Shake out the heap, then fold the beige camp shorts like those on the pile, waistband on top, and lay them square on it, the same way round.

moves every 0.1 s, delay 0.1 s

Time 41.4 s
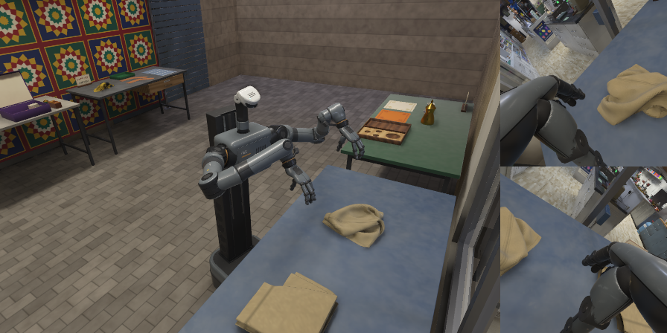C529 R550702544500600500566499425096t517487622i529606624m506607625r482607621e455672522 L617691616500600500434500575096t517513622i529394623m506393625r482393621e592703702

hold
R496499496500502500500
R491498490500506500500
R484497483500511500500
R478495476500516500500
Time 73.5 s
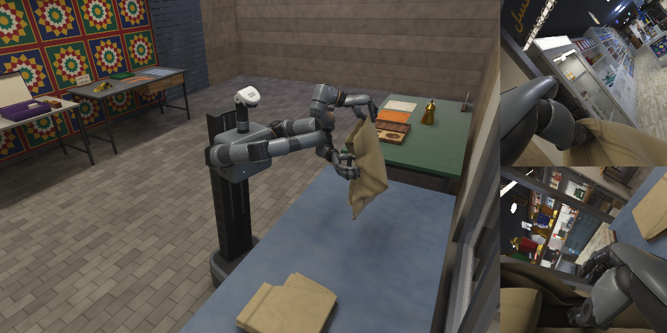C529 R607667542583483448453529416047t517515623i526579624m506579624r485579621e504651554 L616620552557582491419558512000t514464624i524450625m506449625r487452621e587653627

hold
hold
hold
hold
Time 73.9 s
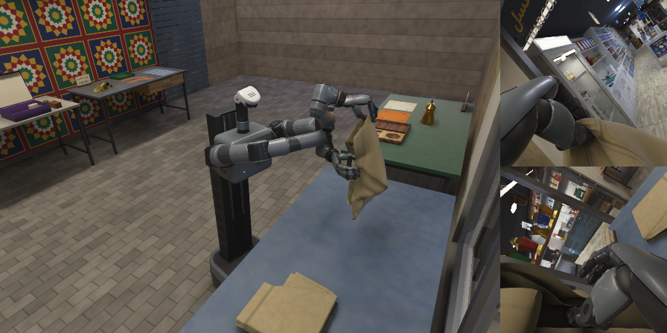C529 R607667542583483448453529416047t517515623i526579624m506579624r485579621e504651554 L616620552557582491419558512000t514464624i524450625m506449625r487452621e587653627

hold
hold
hold
hold
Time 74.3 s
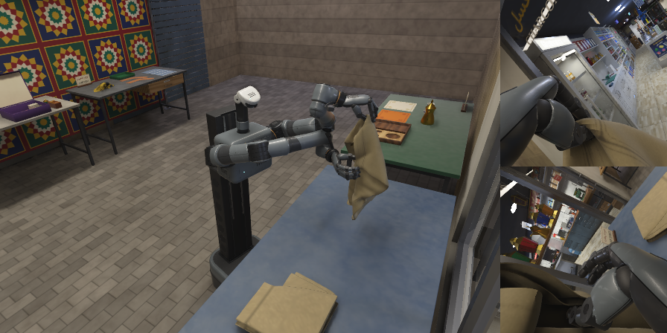C529 R607667542583483448453529416047t517515623i526579624m506579624r485579621e504651554 L616620552557582491419558512000t514464624i524450625m506449625r487452621e587653627

hold
hold
hold
hold
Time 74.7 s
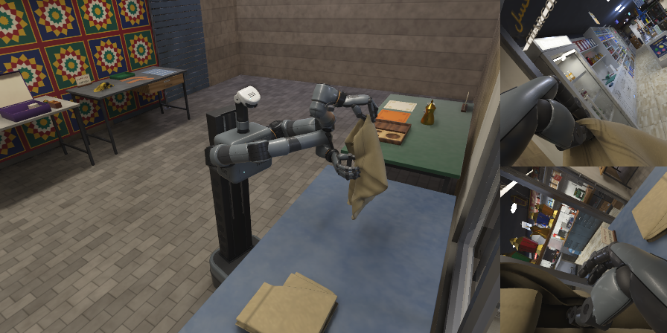C529 R607667542583483448453529416047t517515623i526579624m506579624r485579621e504651554 L616620552557582491419558512000t514464624i524450625m506449625r487452621e587653627

hold
hold
hold
hold
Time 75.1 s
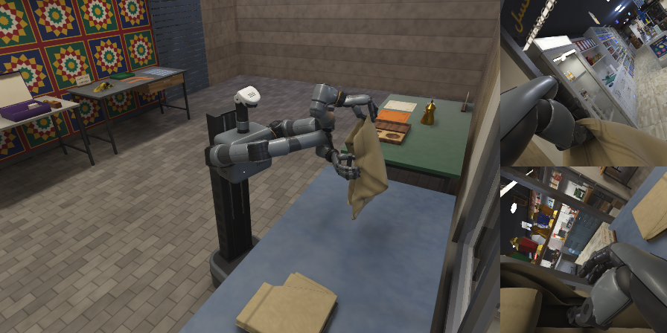C529 R607667542583483448453529416047t517515623i526579624m506579624r485579621e504651554 L616620552557582491419558512000t514464624i524450625m506449625r487452621e587653627

hold
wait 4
R501499501t500503500i500497500m500497500r500496500
R503498501t500505500i500495500m500495500r500495500e502495506
R503498501r500495500e502492508
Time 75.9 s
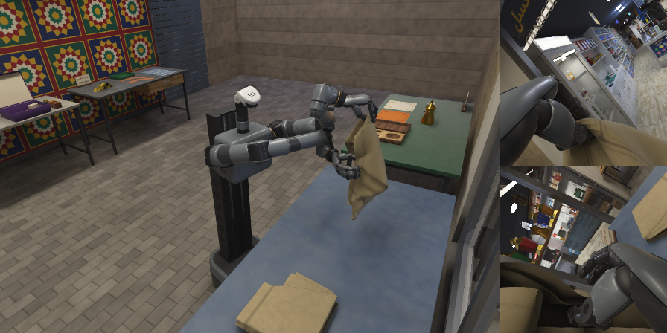C529 R608666542583483448453529416042t517517623i526576624m506576624r485576621e505650555 L616620552557582491419558512000t514464624i524450625m506449625r487452621e587653627

R503498502t500504500i500496500m500495500r500495500e502494507
R503498502t500504500i500496500m500495500r500495500e502496506
R503498501m500495500r500495500e502496506
Rt500504500i500496500m500495500r500495500e501497504
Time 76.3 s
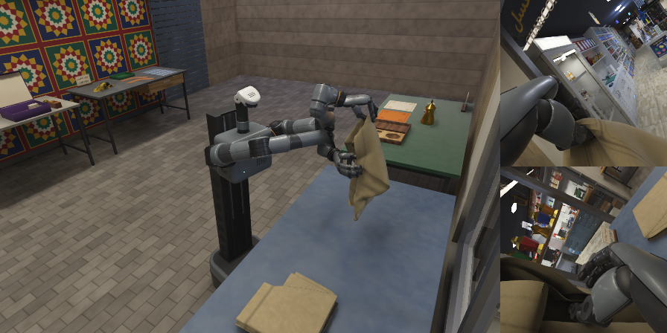C529 R609666543583483448453529416033t517521623i526572624m506571624r485571621e505649557 L616620552557582491419558512000t514464624i524450625m506449625r487452621e587653627

Rt500504500m500495500r500495500
Rt500504500i500497500m500495500r500495500
Rt500504500i500497500m500495500r500494500
Rt500504500i500497500m500495500r500494500
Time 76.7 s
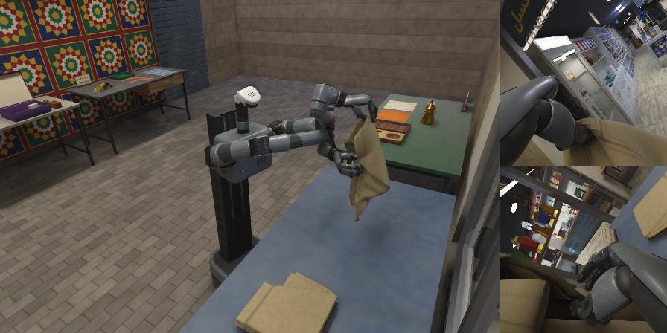C529 R609666543583483448453529416024t517525624i525568624m506565625r486565621e506648558 L616620552557582491419558512000t514464624i524450625m506449625r487452621e587653627

Rt500504500i500497500m500495500r501494500
Rt500505500i500497500m500495500r501494500
Rt500505500i500497500m500495500r501494500
Rt500505500i500497500m500495500r501494500
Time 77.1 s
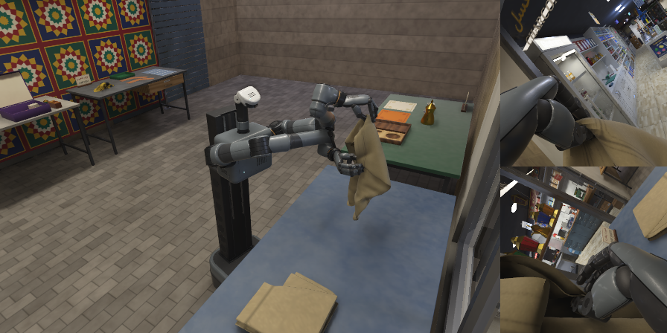C529 R609666543583483448453529416013t517531624i525564624m506558625r487556621e506648558 L616620552557582491419558512000t514464624i524450625m506449625r487452621e587653627

Rt500505500i500496500m500495500r501494500
Rt500505500m500495500r501494499
Rt500505500i500496501m500494500r500495499
Rt500505500i500496501m500494500
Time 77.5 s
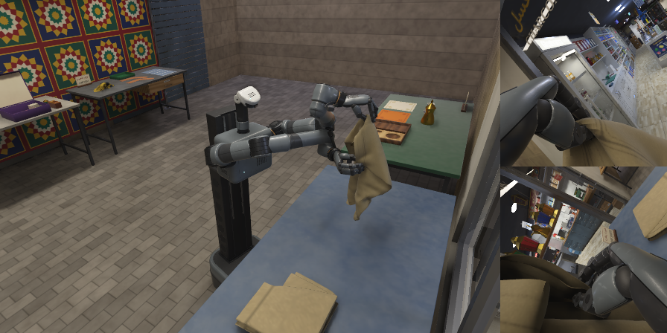C529 R609666543583483448453529416004t517536624i525560624m506553625r487550621e506648558 L616620552557582491419558512000t514464624i524450625m506449625r487452621e587653627

Rt500505500i500495500
Rt500507500i499493500m500496499
Rt500506499i499493499
Rt500503499i499492499
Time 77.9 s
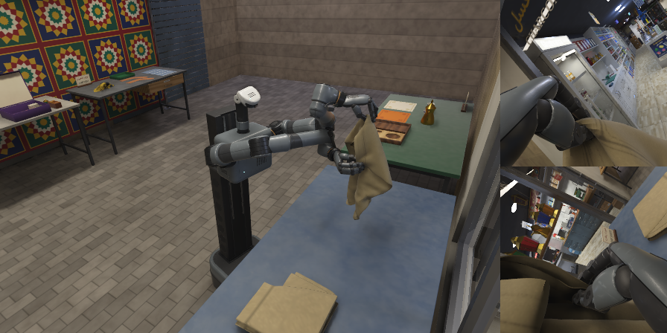C529 R609666543583483448453529416000t517537625i524556626m506552627r487548621e506648558 L616620552557582491419558512000t514464624i524450625m506449625r487452621e587653627

Rt501513496i499493497m500494497
Rt503527490i499486494m500490495
Rt505539481i498480490m500486492
Rt506541479i498478489
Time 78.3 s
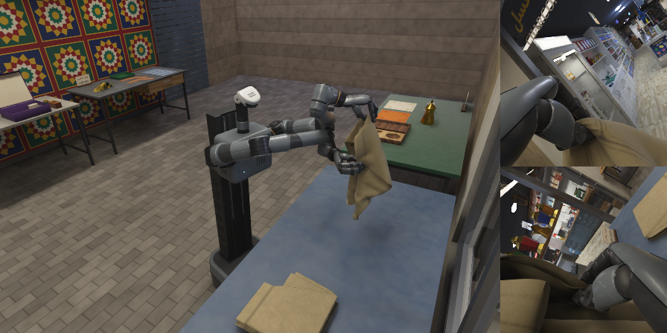C529 R609666543583483448453529416000t517538625i524554625m506551627r487548621e506648558 L616620552557582491419558512000t514464624i524450625m506449625r487452621e587653627

R499499501m500485492
hold
hold
hold
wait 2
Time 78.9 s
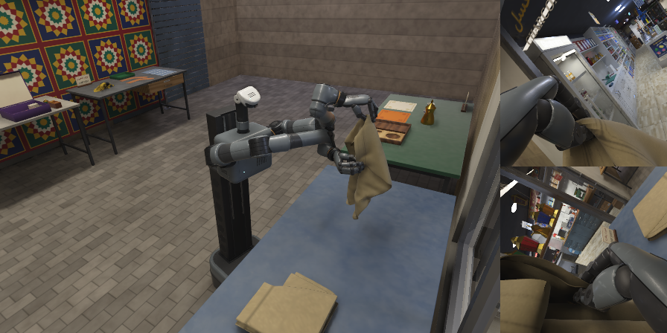C529 R609665543583483448453529416000t517539625i524554625m506551627r487548621e506648558 L616620552557582491419558512000t514464624i524450625m506449625r487452621e587653627

hold
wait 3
R496499498500498503500e493491497 L499500501500502500500
R491498495499495507500e486482493 L499501501500504500500
R486497492499492512500e477479485 L499503501500506500500
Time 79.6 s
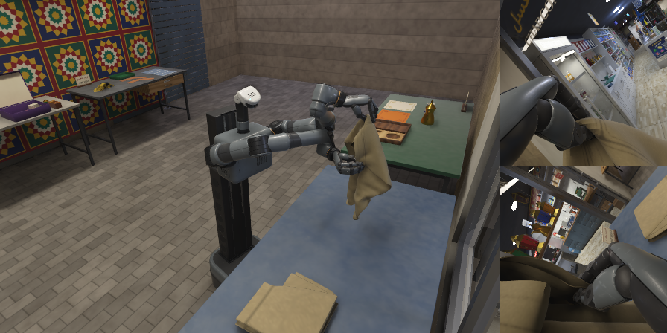C529 R608665542585486449454527415000t517539625i524554625m506551627r487548621e505646557 L617621552557582490420558514000t514464624i524450625m506449625r487452621e588653628

R484497491499490515500 L498504501500507499500
R483496489499489517500 L498505501500508499500
R484495489499489517500 L498504502499508500500
R485494490499489517500 L498504502499509500500
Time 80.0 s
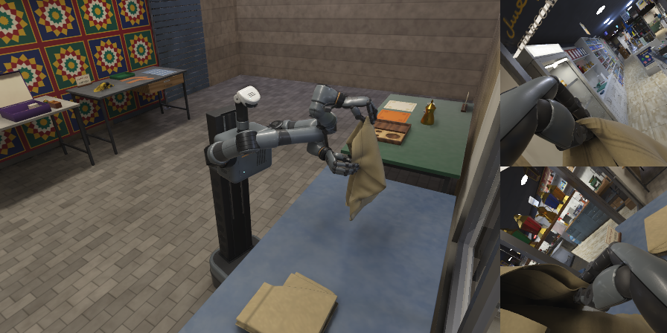C529 R602665539592505462462516409000t517539625i524554625m506551627r487548620e493638550 L616623552556581484422559522000t514464624i524450625m506449625r487452621e591657631

R486494492499489517500 L498503503499509499500
R486494492499489516500 L499504503500508499500e508507514
R487494492499489516500 L499504503500508500500
R488494492499489517500e474499488 L498503502500508500500
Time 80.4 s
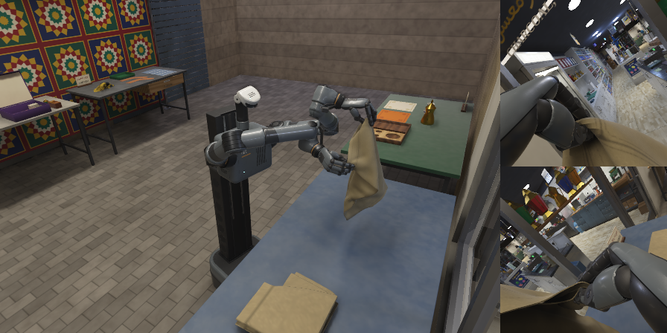C529 R596664535593528477474507404000t517539625i524554625m506551627r487548620e479634543 L616625553555580476426560531000t514464624i524450625m506449625r487452621e595660636

R489493493498489517500e477500489 L498503502500509500500
R490494494499489517500 L498503502499509499500
R492494495498488516500 L499503503499508499500
R493494496495487513500i498477489 L499503503500508499500
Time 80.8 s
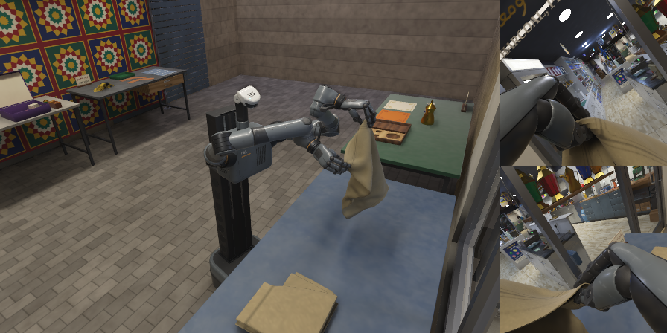C529 R591662533586551491489501401000t517540625i524554625m506551627r487548620e469634539 L615627553552580468431560540000t514464624i524450625m506449625r487452621e598664641

R493494496491487510500 L499502503500509499500
R492494496489486508500 L499502503500509500500
R492493497489485507500 L498502503499509500500
R493492497489485506500 L498502504499508499500
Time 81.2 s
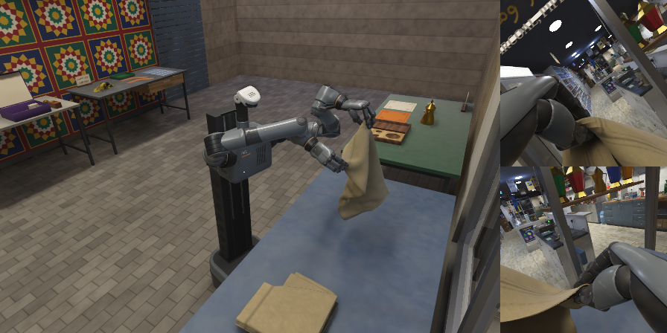C529 R588660531578562500509488401000t517540624i524554625m506551627r487548620e463634537 L615628554547579462437561548000t514464624i524450625m506449625r487452621e600668646

R493492498488485506500 L499502504500508499500
R494491498488485506500 L499502504500509499500
R494490498488485506500 L500502505499509500500
R494489498488485506500 L500502505499508500500
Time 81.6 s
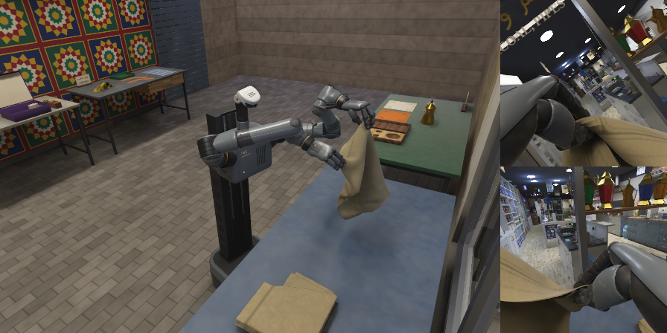C529 R585656530570571505535472411000t516540624i524554626m506551627r487548620e455636535 L614629556542578454445562556000t514464624i524450625m506449625r487452621e602673652

R494489499488485506500 L500501505500508499500
R495489498488485506500 L499501505500509499500
R495489499488485506500 L499501505500509499500
R496488500488485506500 L500501506500508499500e502505514
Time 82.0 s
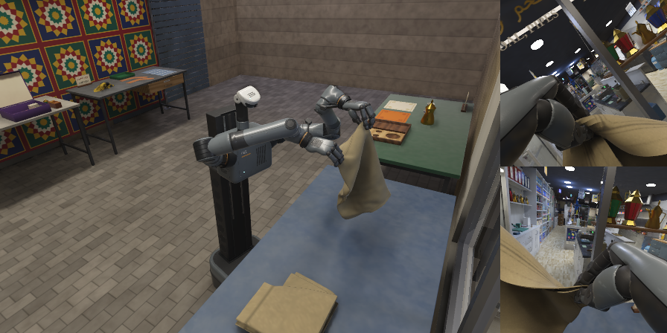C529 R582652530561579507557462427000t516540624i524554626m506551627r487548620e451638533 L614630558537578449454563562000t514464624i524450625m506449625r487452621e603676656

R497487500488485506500 L500501506499508499500
R497487501488485507500 L500501506499509500500
R497488502489485506500e503502499 L501501506500509500500
R498490502491488505500 L500500505500507499500
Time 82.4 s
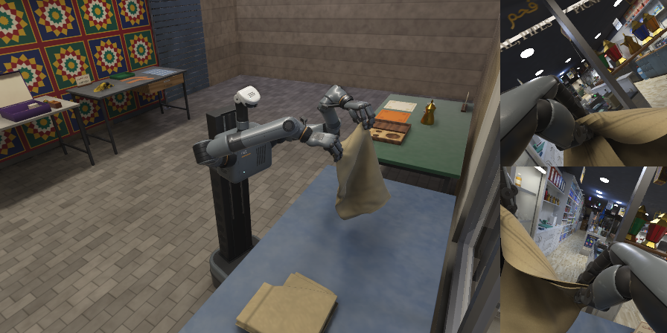C529 R581648530553585505573459445000t516540624i524554626m506551627r487548620e452639532 L614631559532577445461564567000t514464624i524450625m506449625r487452621e604678660

R498492501493491503500 L499500504500504499500
R499495501496495502500 L499499503500502500500
hold
hold
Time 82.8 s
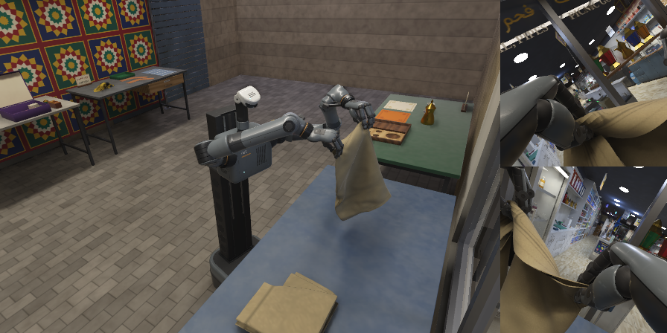C529 R581645530548588504580458457000t516540624i524554626m506551627r487548620e453640532 L614631561529577443465564569000t514464624i524450625m506449625r487452621e604679663

hold
R499500500
hold
hold
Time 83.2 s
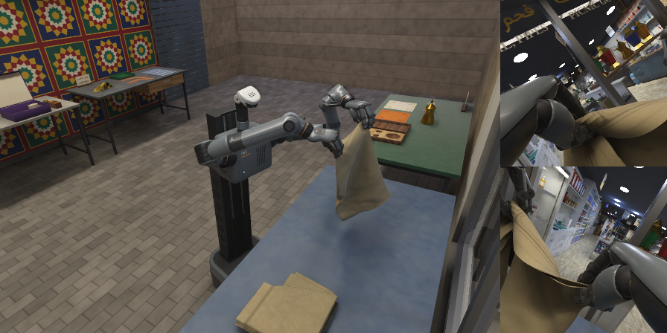C529 R581645530548588504580458457000t516540624i524554626m506551627r487548620e453640532 L614631561529577443465564569000t514464624i524450625m506449625r487452621e604679663

hold
hold
hold
hold
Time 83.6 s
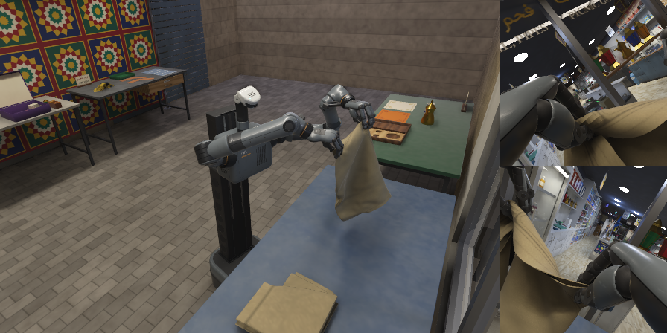C529 R581645530548588504580458457000t516540624i524554626m506551627r487548620e453640532 L614631561529577443465564569000t514464624i524450625m506449625r487452621e604679663

hold
hold
hold
hold
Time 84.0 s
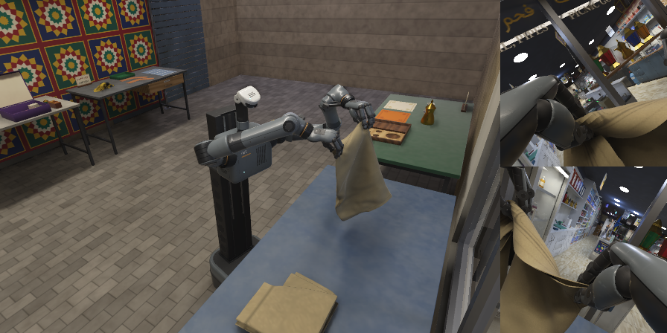C529 R580645530548588504580458457000t516540624i524554626m506551627r487548620e453640532 L614631561529577443465564569000t514464624i524450625m506449625r487452621e604679663

hold
hold
hold
hold
hold
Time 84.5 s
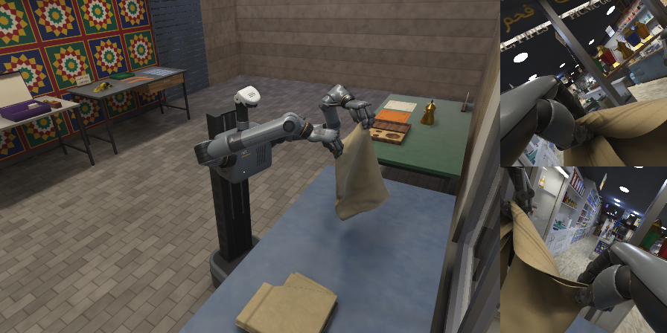C529 R581645530548588504580458457000t516540624i524554626m506551627r487548620e453640532 L614631561529577443465564569000t514464624i524450625m506449625r487452621e604679663

hold
hold
hold
hold
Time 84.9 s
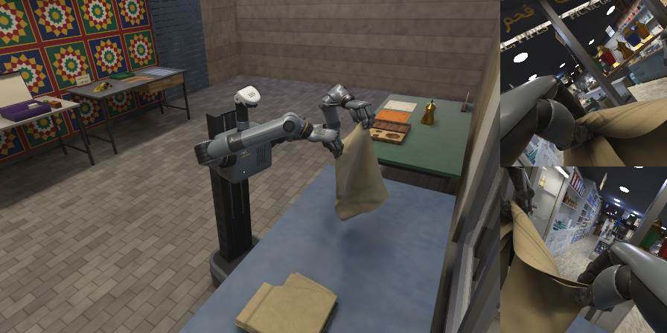C529 R581645530548588504580458457000t516540624i524554626m506551627r487548620e453640532 L614631561529577443465564569000t514464624i524450625m506449625r487452621e604679663

hold
hold
hold
hold
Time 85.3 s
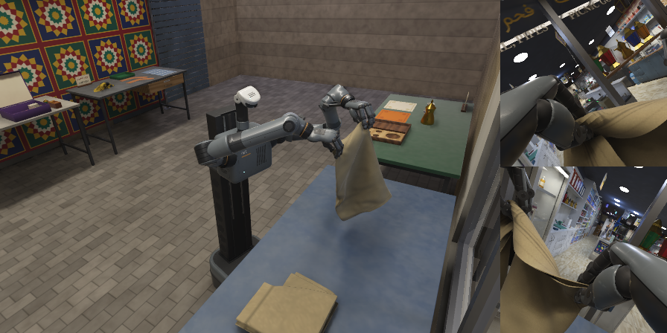C529 R581645530548588504580458457000t516540624i524554626m506551627r487548620e453640532 L614631561529577443465564569000t514464624i524450625m506449625r487452621e604679663

hold
hold
hold
hold
hold
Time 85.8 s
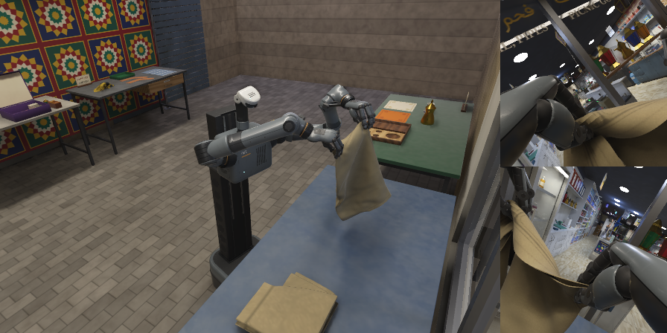C529 R581645530548588504580458457000t516540624i524554626m506551627r487548620e453640532 L614631561529577443465564569000t514464624i524450625m506449625r487452621e604679663

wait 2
R500497500 Lt507464482i498522489m500511494r500499500
R500494500 Lt505480492i500506497m500499498r499491501
R500490500 L500499501t502509500i502482502m500482501r498472502
R500488500 L500498502t502529500i503465501m500470501r497464501
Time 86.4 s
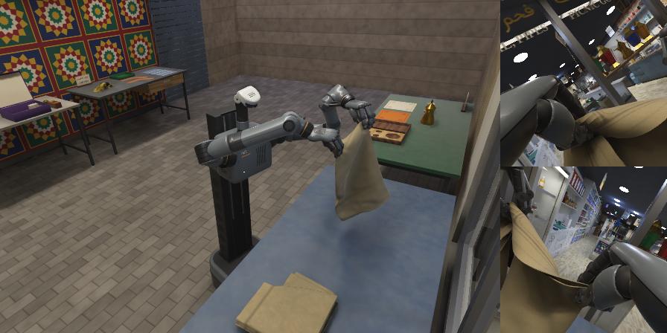C529 R581644530548588504580458457000t516540624i524554626m506551627r487548620e454639533 L614631561529577443465564569000t515463623i524449625m506446625r487447622e604679663

R500486500 Lt502533500i503470499m500474499r498474499
R500486500 L499498502t501529498i502481498m500485498
R500486499 Lt501509499i501492499m500491499r499495498
R500485499 L499499501t500499500i500496500
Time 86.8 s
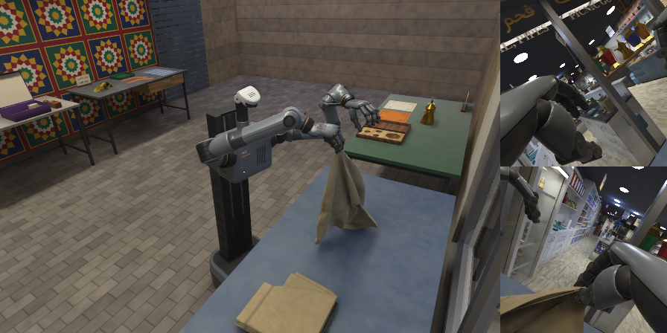C529 R581638530548588504580458457000t516540624i524554626m506551627r487548620e456638534 L615631561529577443465564569062t517496623i527417625m506418624r484416622e604679663

R500488500 L499499502
R500491500 L501499503
R501492500 L506501511498499503500
R502493500499500499500 L511503520496499506500
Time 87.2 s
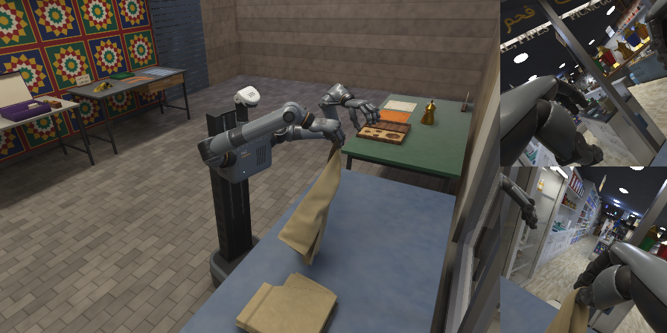C529 R581634529548588503580458457000t516540624i524554626m506551627r487548620e457637534 L614630562529577443465564569062t517493624i527414625m506414625r484414621e604679663

R502492501 L517505532494498510500
R503491501498499499500 L522507541493497513500
R503490500 L522509542493497515500
R503490499498500500500 L519511536493497515500
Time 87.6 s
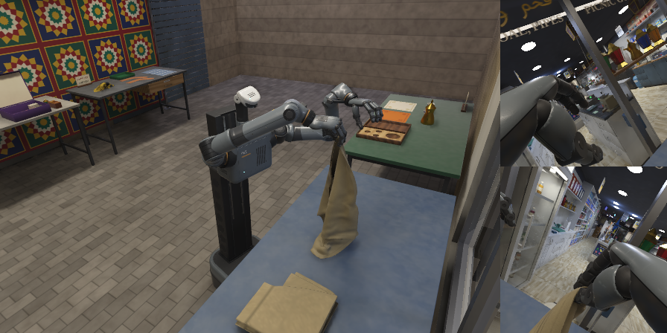C529 R583631529549587502580456458000t516540624i524554626m506551627r487548620e459637535 L623633576518575437452563561062t517493624i527414625m506414625r484414621e603688676

R503489498498500500500 L513513525493497515500
R503490498 L507514515493497515500
R502490498499500499500 L502515508493496515500
R502490498498499499500 L500517504493496514500
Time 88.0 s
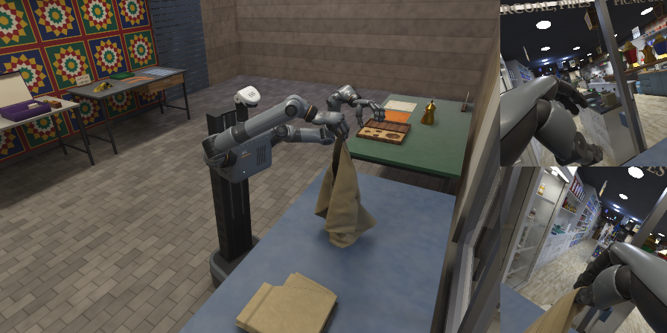C529 R584627528549587500580456459000t516540624i524554626m506551627r487548620e462635536 L628638585506571430438557553062t517493624i527414625m506414625r484414621e601695680

R503489499498499499500 L499520502492497514500
R503489499498500499500 L499521502492497515500
R503490500498500499500 L499524502493497515500
R503490500 L499525502493497514500
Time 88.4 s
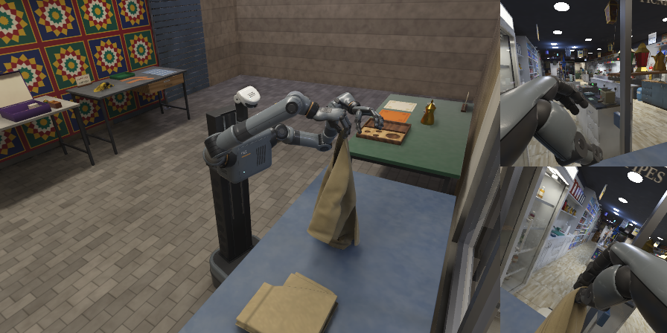C529 R586622527550587498580454461000t516540624i524554626m506551627r487548620e465634538 L627647587493562421422546542062t517493624i527414625m506414625r484414621e597709680

R503490499499500499500 L499527502493497514500
R503490499498500499500 L499529502492497515500
R503490499498500499500 L500531502492497515500
R503489499498499499500 L500532502493497515500
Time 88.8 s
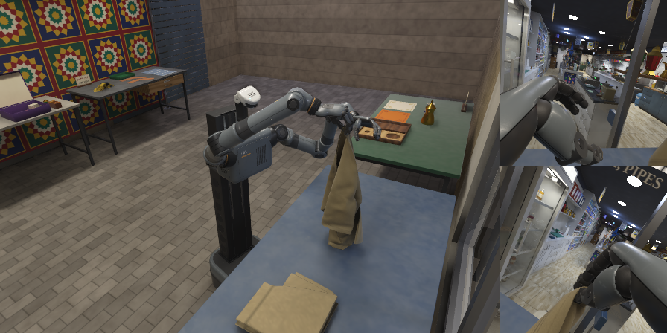C529 R587619527550586496579452462000t516540624i524554626m506551627r487548620e467633539 L626659587485550415411531534062t517493624i527414625m506414625r484414621e590722681

R503489499 L499534501493497514500
R503490499498500500500 L499537501493496514500
R502490499498500499500 L500538501493497515500
R502491499498500499500 L500538501493497514500
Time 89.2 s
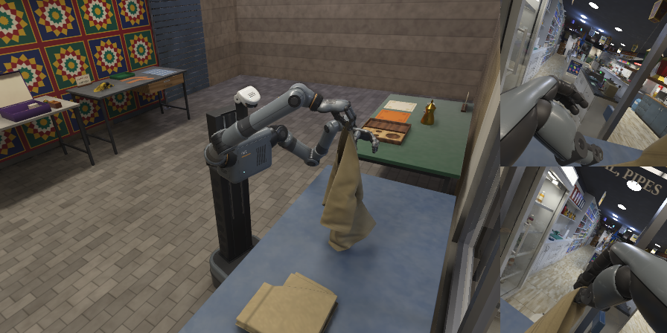C529 R589614526551586494580451464000t516540624i524554626m506551627r487548620e471632541 L626673588480537409405514527062t517493624i527414625m506414625r484414621e579735682

R502491499 L500532500494497511500
R502493499499500500500 L499523500496498508500
L499512500498499505500
L500504500
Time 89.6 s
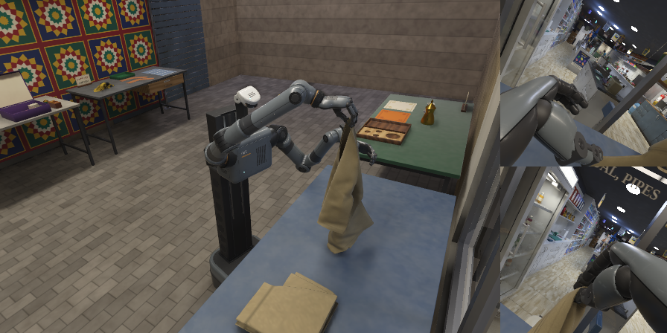C529 R590612525551586493579450465000t516540624i524554626m506551627r487548620e473631542 L626685588478527406403502523062t517493624i527414625m506414625r484414621e571741682

hold
hold
hold
hold
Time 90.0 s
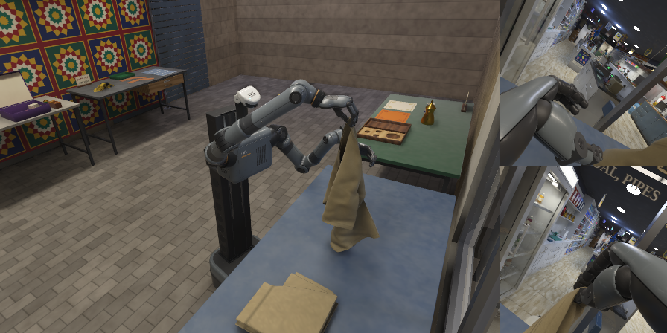C529 R590612525551586493579450465000t516540624i524554626m506551627r487548620e473631542 L626686588478526406403500523062t517493624i527414625m506414625r484414621e570742682

hold
hold
hold
hold
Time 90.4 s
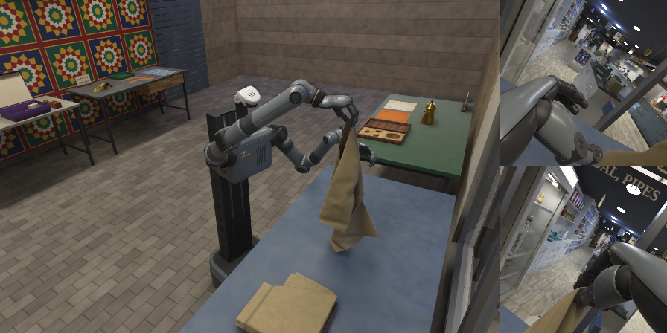C529 R590612525551586493579450465000t516540624i524554626m506551627r487548620e473631542 L626686588478526406403500523062t517493624i527414625m506414625r484414621e570742682

hold
hold
hold
hold
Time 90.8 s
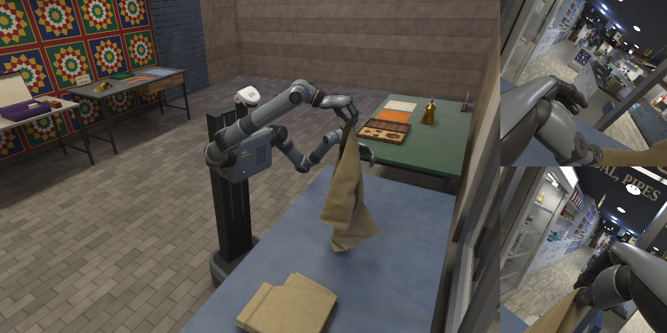C529 R590612525551586493579450465000t516540624i524554626m506551627r487548620e473631542 L626686588478526406403500523062t517493624i527414625m506414625r484414621e570742682

hold
hold
hold
hold
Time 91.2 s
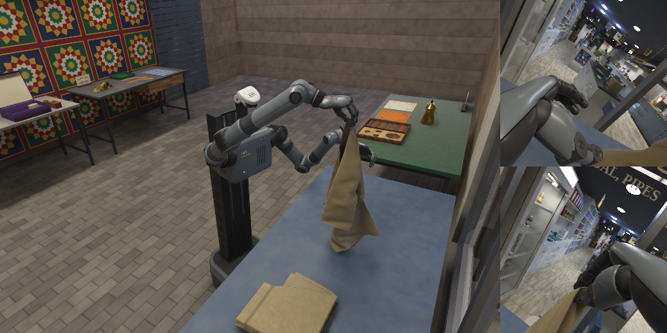C529 R590612525551586493579450465000t516540624i524554626m506551627r487548620e473631542 L626686588478526406403500523062t517493624i527414625m506414625r484414621e570742682

hold
hold
hold
hold
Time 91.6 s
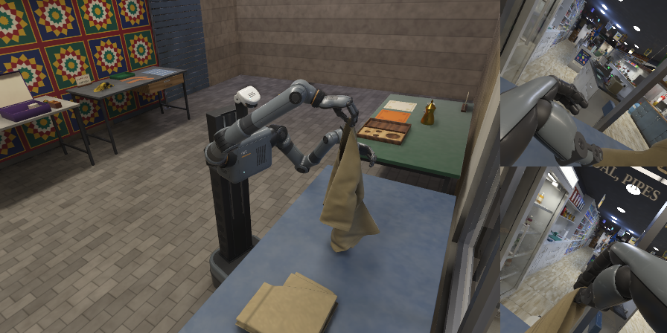C529 R590612525551586493579450465000t516540624i524554626m506551627r487548620e473631542 L626686588478526406403500523062t517493624i527414625m506414625r484414621e570742682

hold
hold
hold
hold
